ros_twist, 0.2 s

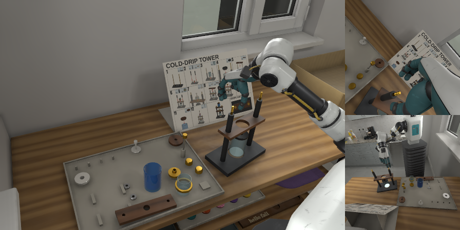R 457 -385 296, 0 0 -100, 100 -6 0, 57, tips 15 11 124, 24 83 125, 6 83 125, -10 40 66, -22 39 60. Base. Camera 26 316 825, 57 -57 -60, -69 -72 4

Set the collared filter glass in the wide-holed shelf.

twist: {linear: {x: 0.009, y: 0.163, z: -0.126}, angular: {x: 0.00, y: 0.00, z: 0.44}}
gripper: {position: 0.061}
thumb: {thumb_x: 0.000, thumb_y: 0.000, thumb_z: 0.000}
index: {index_x: 0.000, index_y: 0.000, index_z: 0.000}
middle: {middle_x: 0.000, middle_y: 0.000, middle_z: 0.000}
ring: {ring_x: 0.000, ring_y: 0.000, ring_z: 0.000}
little: {little_x: 0.000, little_y: 0.000, little_z: 0.000}
cmd_vel: {linear: {x: 0.000, y: 0.000}, angular: {z: 0.00}}
